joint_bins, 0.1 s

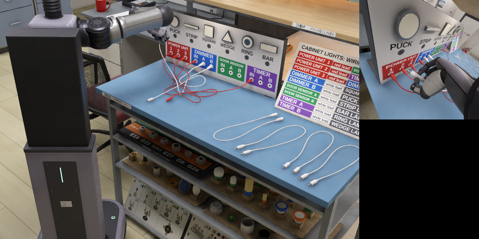R joints 105 64 62 99 54 93 -26, 516 -392 1002, 40 -13 -91, -32 -95 0, 1, tips 15 29 89, 16 47 91, 5 38 53, -8 36 47. Torso joints 836. Base. Camera -1522 -434 1796, 85 -2 -52, -2 -100 1

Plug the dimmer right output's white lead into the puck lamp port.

125 119 129 113 135 134 136 0 128 128 128 128 128 128 128 128 128 128 128 128 128 128 128 128
